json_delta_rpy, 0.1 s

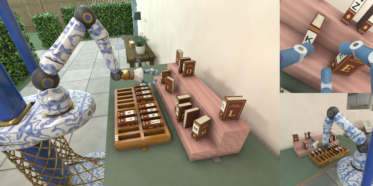R 619 173 1001, 96 16 -23, 16 -99 -2, 43, tips 0 -30 147, 26 15 146, -26 15 146. Base. Camera 430 -666 1430, 8 83 -55, 99 -14 -7

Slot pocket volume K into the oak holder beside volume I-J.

{"arm": {"position": {"x": 4.6, "y": 7.7, "z": -1.2}, "rotation": {"roll": 0.1, "pitch": -0.8, "yaw": 0.9}}}
